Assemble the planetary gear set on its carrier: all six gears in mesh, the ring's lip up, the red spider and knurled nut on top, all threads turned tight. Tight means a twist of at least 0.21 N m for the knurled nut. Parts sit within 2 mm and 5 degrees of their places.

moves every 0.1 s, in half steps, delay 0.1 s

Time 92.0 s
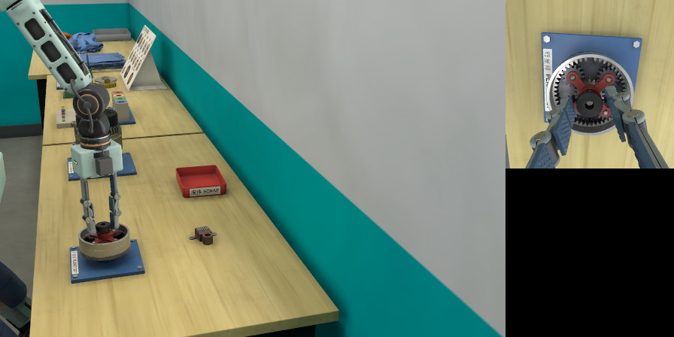C520 R415648571500600500569500572041e361508570

R500500500500390500500
R500502500500396500500e494510456
R500502502500406500500e491516437
R500500500500420500500e490522425
R500500500500454500500
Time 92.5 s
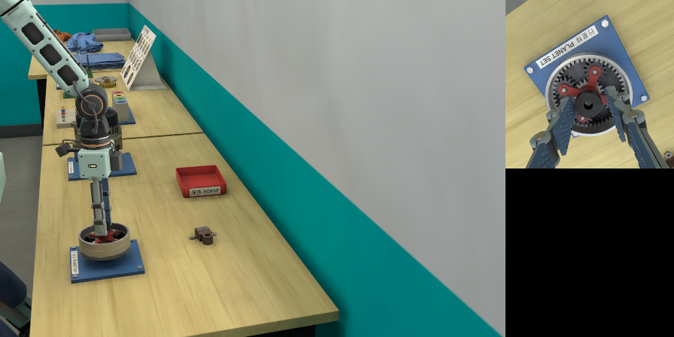C520 R415648571500600500484500599041e359512557

hold
R500500502500498500500
hold
R500500500
R500500500500502500476e498504492
R500500500500508500500e499504490
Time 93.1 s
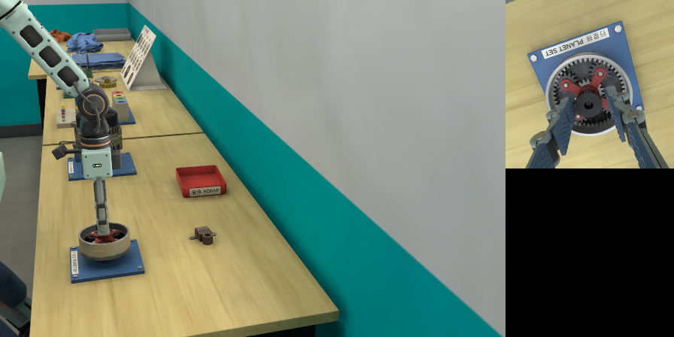C520 R415648570500600500478500597041e359512554

R500500500500522500500e498502492
R500500502502558500500
R500500502502592500500
R500500502500606500500
R500500502500608500500
